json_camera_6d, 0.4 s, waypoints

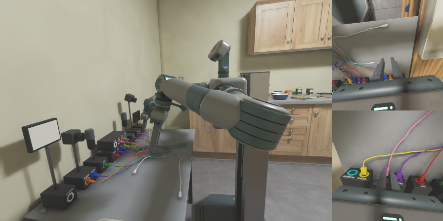R -203 183 1425, -22 94 26, -21 21 -95, 10. L -52 149 663, -21 95 24, -16 21 -96, 23. Base. Camera 1301, -6 -98 -20
{"right": {"position": [-0.203, 0.183, 1.425], "rotation": [0.952, 0.263, -0.153, -0.212, 0.212, -0.954], "gripper": 0.010}, "left": {"position": [-0.052, 0.149, 0.663], "rotation": [0.964, 0.242, -0.111, -0.163, 0.209, -0.964], "gripper": 0.023}, "base": [0.000, 0.000, 0.000]}

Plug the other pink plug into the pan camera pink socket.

{"right": {"position": [-0.227, 0.183, 1.430], "rotation": [0.952, 0.264, -0.153, -0.212, 0.212, -0.954], "gripper": 0.000}, "left": {"position": [-0.051, 0.149, 0.662], "rotation": [0.964, 0.242, -0.111, -0.163, 0.209, -0.964], "gripper": 0.023}, "base": [0.000, 0.000, -0.001]}
